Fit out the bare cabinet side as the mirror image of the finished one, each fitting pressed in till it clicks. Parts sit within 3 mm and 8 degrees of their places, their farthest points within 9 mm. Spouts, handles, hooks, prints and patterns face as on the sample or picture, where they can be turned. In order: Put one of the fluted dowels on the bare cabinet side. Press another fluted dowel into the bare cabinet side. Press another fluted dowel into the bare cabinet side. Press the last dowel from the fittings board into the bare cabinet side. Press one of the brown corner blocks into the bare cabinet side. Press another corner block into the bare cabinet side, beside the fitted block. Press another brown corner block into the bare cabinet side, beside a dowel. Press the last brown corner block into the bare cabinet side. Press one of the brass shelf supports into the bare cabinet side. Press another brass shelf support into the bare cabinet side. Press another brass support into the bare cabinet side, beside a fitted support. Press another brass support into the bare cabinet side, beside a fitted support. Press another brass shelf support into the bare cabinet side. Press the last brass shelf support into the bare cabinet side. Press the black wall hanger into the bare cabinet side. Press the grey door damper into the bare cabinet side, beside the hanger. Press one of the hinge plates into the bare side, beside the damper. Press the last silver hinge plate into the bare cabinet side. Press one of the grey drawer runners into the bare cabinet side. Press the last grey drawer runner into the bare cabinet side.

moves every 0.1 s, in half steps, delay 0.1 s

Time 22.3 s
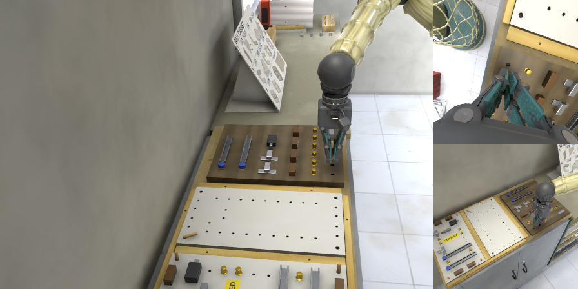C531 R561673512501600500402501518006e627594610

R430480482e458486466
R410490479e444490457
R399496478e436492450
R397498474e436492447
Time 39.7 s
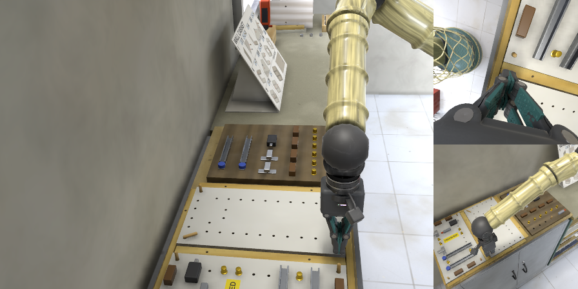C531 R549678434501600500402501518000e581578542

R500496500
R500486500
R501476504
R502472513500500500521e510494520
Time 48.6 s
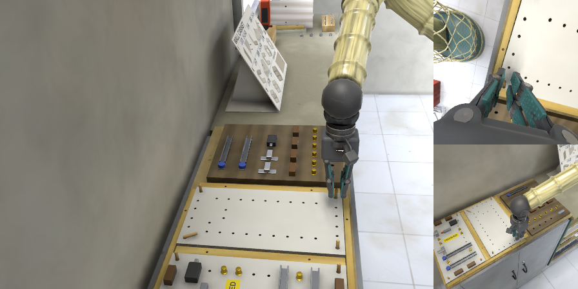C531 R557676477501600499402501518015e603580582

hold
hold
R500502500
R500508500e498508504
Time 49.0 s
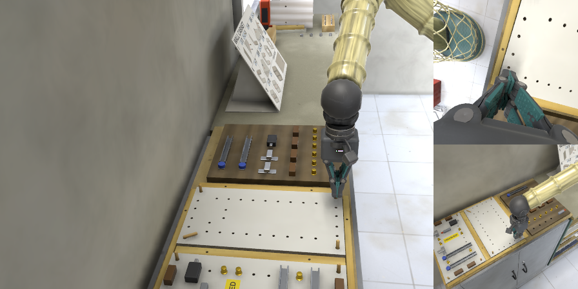C531 R557676477501600500402501518000e603580581

R502516499e495512504
R502520499e493510500
R500524500
R500532500
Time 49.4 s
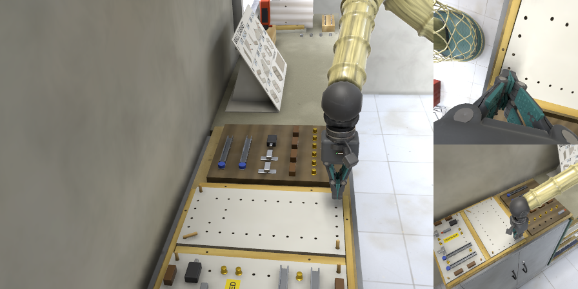C531 R557677477501600500402501518000e602582581

R498538501
R498538501
R498528501497500500500
R500518503
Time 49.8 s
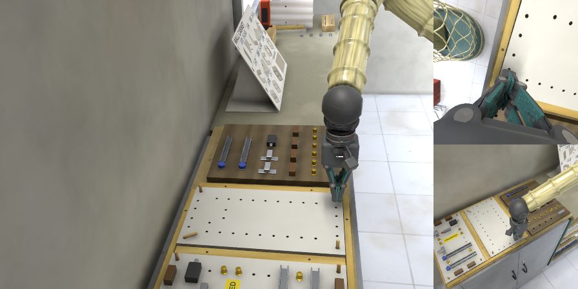C531 R557679477501600501402501518000e601581580

R500508503
R500506503
hold
hold
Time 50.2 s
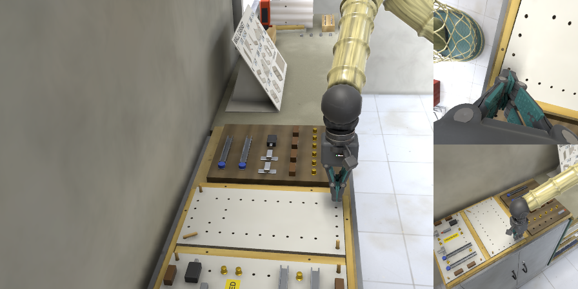C531 R557679477501600500402501518000e602581581

R488496497500506500500
R470484493500512500500e490498490
R448478486500518500500e483498480
R430480479500524500521e476494468
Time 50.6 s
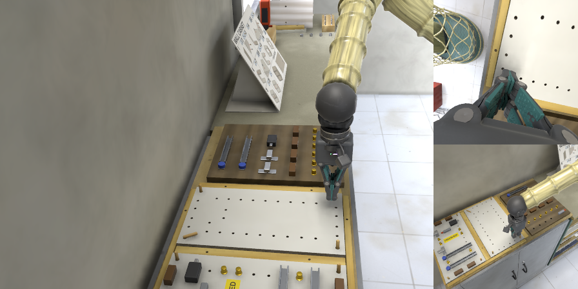C531 R552676476501600500403501524000e601581580

R412486475500532500500e467492452
R398490473500536500500e461496444
R395496473500538500500e458500439
R395500473501538502500e457504438
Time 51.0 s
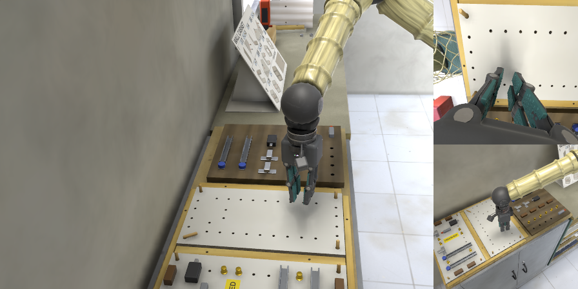C531 R532674471502600500412502547021e594580570

R395500473500538503500e457508435
R394502471500538503500e457512432
R393500472501538502500e458514429
R394500474501538502500e458516426
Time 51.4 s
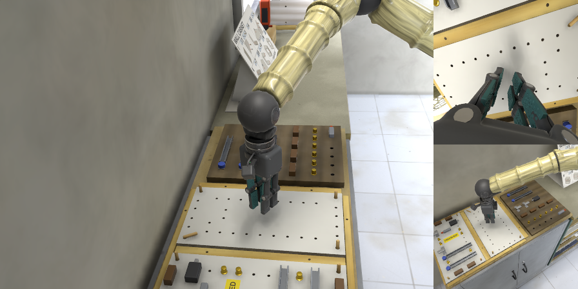C531 R509674465502600499429502570021e584582556

R395500473500538503500e458522426
R397502472500538503500e459528424
R407506474501534502500e464530427
R420510479501530502500e470530435
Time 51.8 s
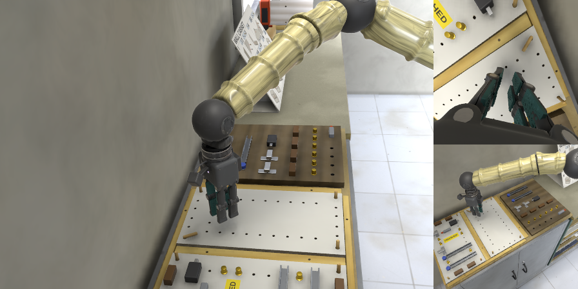C531 R486674459502600499452502587021e574588539

R442510486501522504500e477524452
R461510491501514504500
R479510495501508502500
R490510497
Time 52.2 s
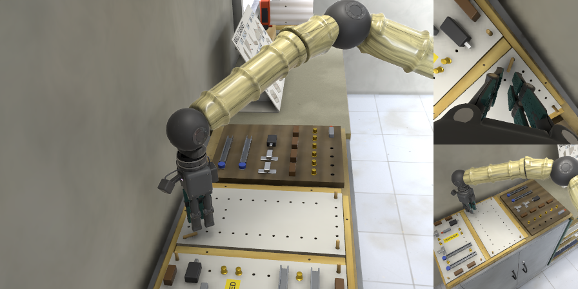C531 R475676456501600500465501594021e568593528

R496506498
hold
hold
hold
R503506500498502501500
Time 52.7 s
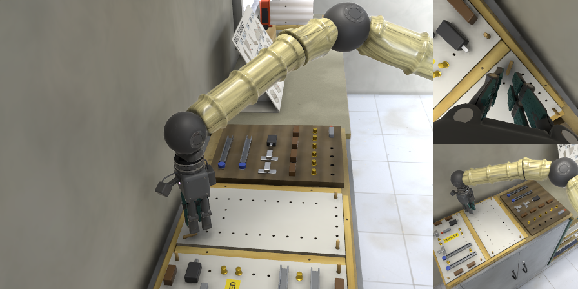C531 R474677456501600500466500594021e568595526

R504514502498504501500
R502520503
R501522502
R502520499
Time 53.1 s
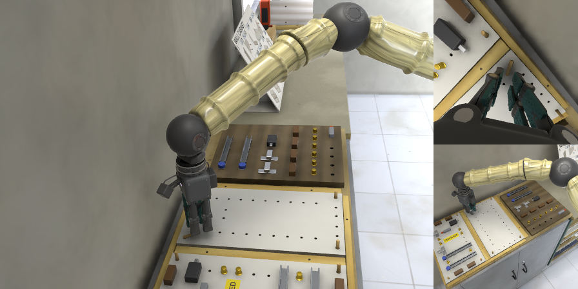C531 R474680457501600499467501594021e568595527

R500516497
hold
R500504500
R500500500500500500486
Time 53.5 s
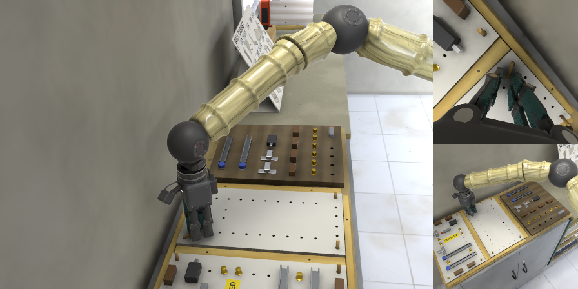C531 R474683456501600499467501594021e567596527

hold
hold
hold
R502500499500500500497
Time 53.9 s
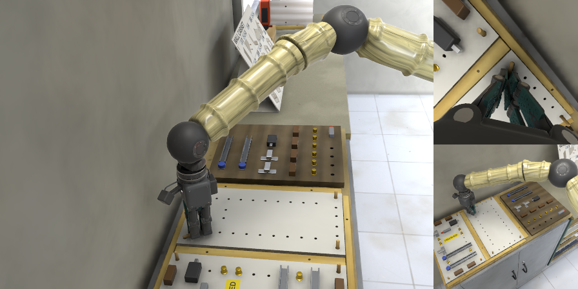C531 R474684456501600499467501594006e567596527

hold
R500498500
R500492500
R500482500
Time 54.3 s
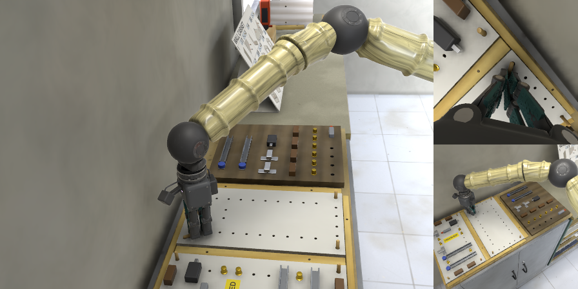C531 R474684456501600499467501594006e567596527

R502468499e506490505
R502458499e506488505
R501470502
hold
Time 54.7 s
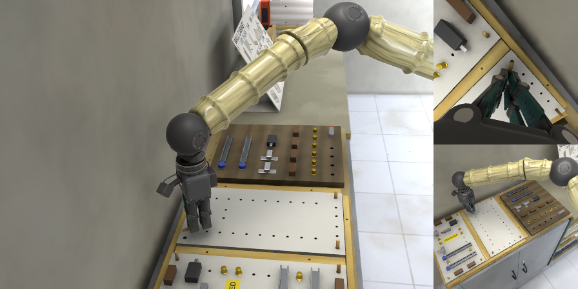C531 R474677456501600499467501594006e568594527

hold
hold
R507498502497492502500
R515496507494482505500
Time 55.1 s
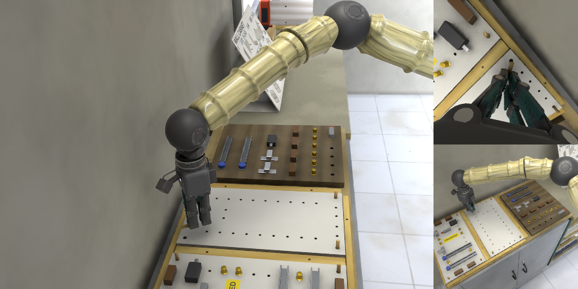C531 R474676457501600499467501594006e568594527

R526492515492470509500
R535490521489458513500
R545490527489446516500e534494597
R550488530490440520500e537502607
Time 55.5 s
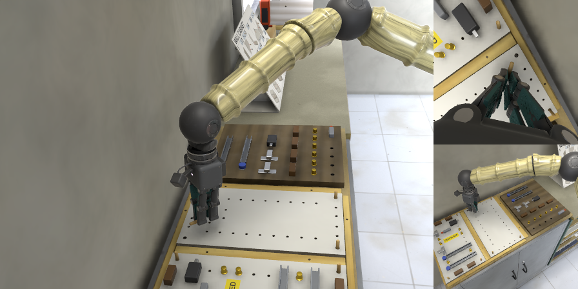C531 R480675459495600493447503585006e572591539

R551488532489438523500e542506608
R551488529491438524500e544510604
R551490529493438525500e545516598
R551490529496440528500e548520596
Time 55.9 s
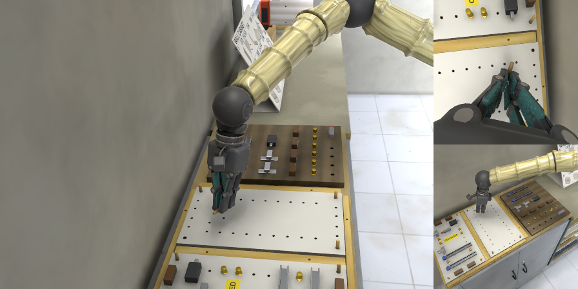C531 R491673466484597481414496552006e582592562

R553492531497440530500e550524592
R551492529498442531500e552528591
R551492529501444534500e554532587
R551494529502444536500
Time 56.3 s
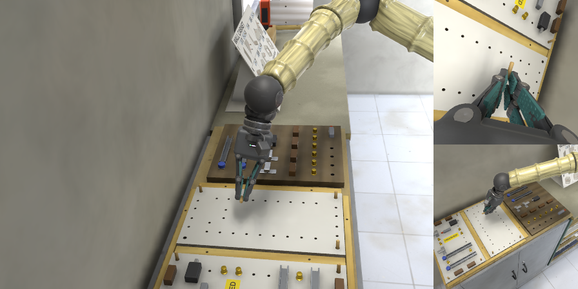C531 R502670473473591468404475509006e593596582

R551496529503444538500
R551496529504446539500
R551498529506448542500e563542573
R551498529508450544500e565550571
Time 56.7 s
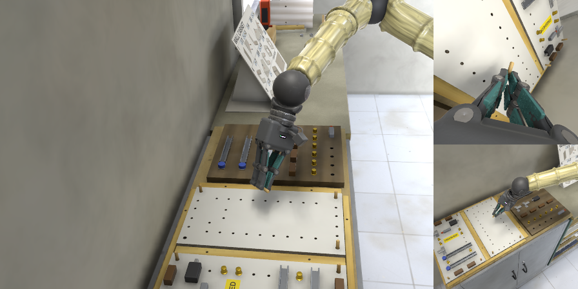C531 R514669479463582457420448470006e606604599

R553500531509452546500
R553502531510454547500
R551504529511456549500
R551504529512458551500
